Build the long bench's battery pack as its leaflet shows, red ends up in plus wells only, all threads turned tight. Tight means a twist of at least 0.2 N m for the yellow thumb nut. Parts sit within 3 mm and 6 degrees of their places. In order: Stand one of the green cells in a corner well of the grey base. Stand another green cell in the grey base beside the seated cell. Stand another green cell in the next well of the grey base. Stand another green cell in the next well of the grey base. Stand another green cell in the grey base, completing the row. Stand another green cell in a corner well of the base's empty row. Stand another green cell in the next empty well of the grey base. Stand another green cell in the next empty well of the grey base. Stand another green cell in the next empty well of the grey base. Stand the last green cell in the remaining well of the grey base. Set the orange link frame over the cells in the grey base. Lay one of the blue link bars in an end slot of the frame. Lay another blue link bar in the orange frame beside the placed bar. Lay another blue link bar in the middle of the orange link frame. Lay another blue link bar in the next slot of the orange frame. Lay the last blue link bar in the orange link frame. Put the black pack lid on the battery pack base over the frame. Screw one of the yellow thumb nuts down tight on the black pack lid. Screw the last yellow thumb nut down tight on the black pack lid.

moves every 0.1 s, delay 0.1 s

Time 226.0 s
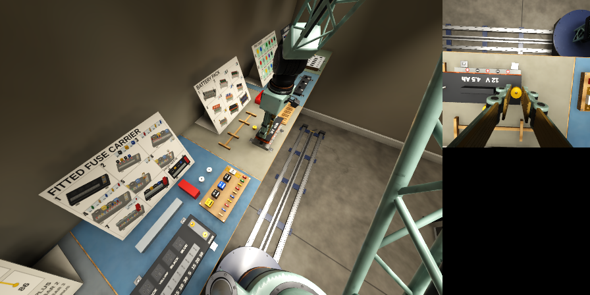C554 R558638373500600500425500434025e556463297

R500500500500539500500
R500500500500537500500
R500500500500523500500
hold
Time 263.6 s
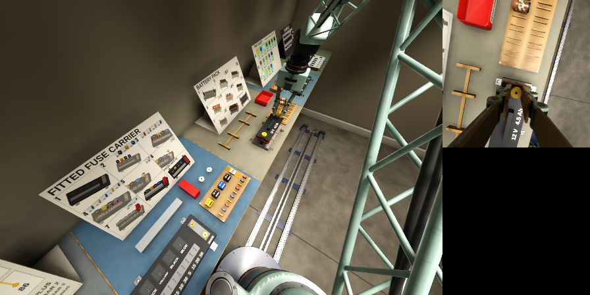C554 R584637411500600500579500439024e570481318

R500500500500539501500
R500500500500539501500
R500500500500539500500
R500500500500539500500
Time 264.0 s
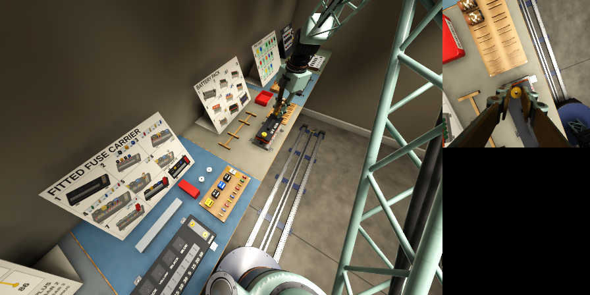C554 R584637411500600500530500405024e570481318

R500500500500539500500
R500500500500539500500
R500500500500539500500
R500500500500539500500
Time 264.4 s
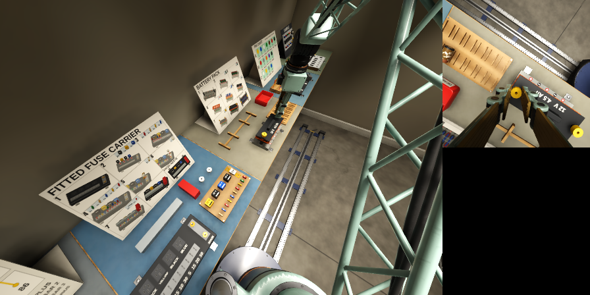C554 R584637411500600500470500404024e570481318

R500500500500539500500
R500500500500539500500
R500500500500539500500
R500500500500540500500
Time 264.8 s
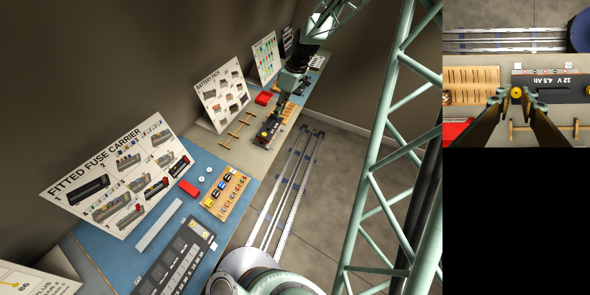C554 R584638411500600500421500438024e570481318

R500500500500540500500
R500500500500536500500
R500500500500522500500
hold
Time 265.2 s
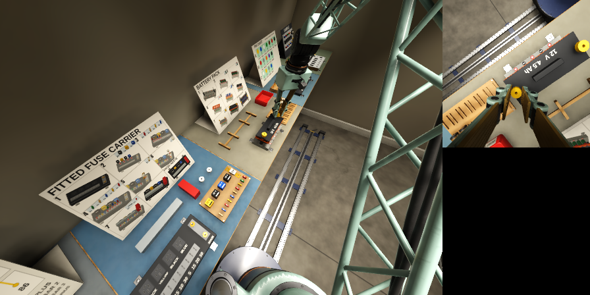C554 R584638411500600500401500489024e570481318

R500500500500501500500
hold
R500500500500499500510
R500500500500497500500
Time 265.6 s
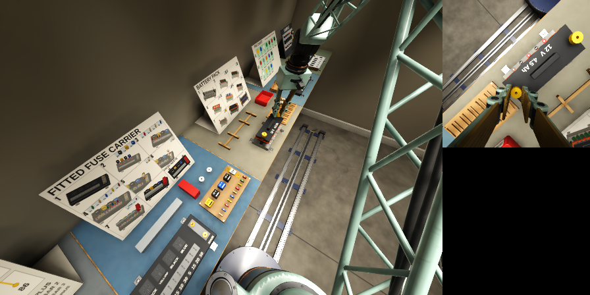C554 R584638411500600500400500491026e570481318

R500500500500492500500
R500500500500479500500
R500500500500466500500
R500500500500461500500
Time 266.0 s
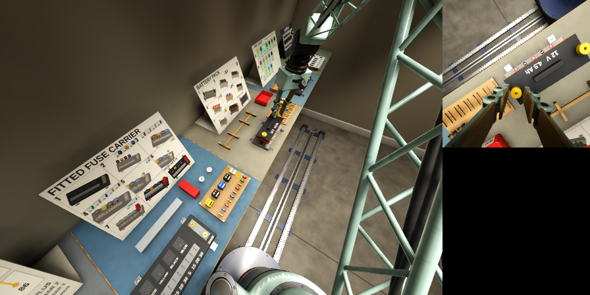C554 R584638411500600500408500461034e570481318

R500500500500461500500
R500500500500461500500
R500500500500461500500
R500500500500461500500
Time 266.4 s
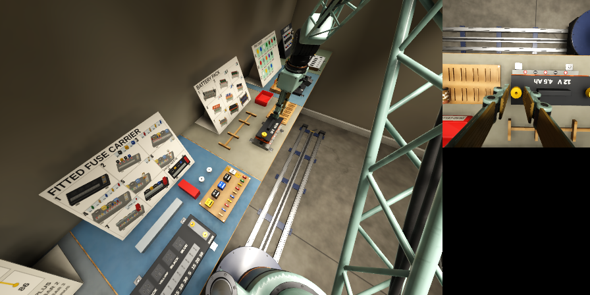C554 R584638411500600500446500416034e570481318

R500500500500461500500
R500500500500461500500
R500500500500461500500
R500500500500461500500
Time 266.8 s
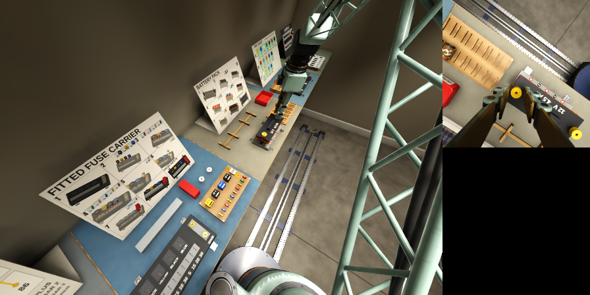C554 R584638411500600500504500400034e570481318

R500500500500461500500
R500500500500461500500
R500500500500461500500
R500500500500461500500
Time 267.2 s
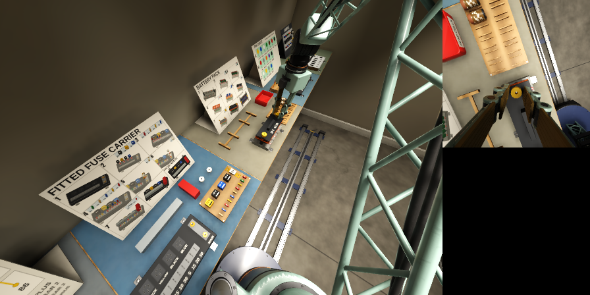C554 R584638411500600500560500420034e570481318

R500500500500461500500
R500500500500461500500
R500500500500461500500
R500500500500461500500
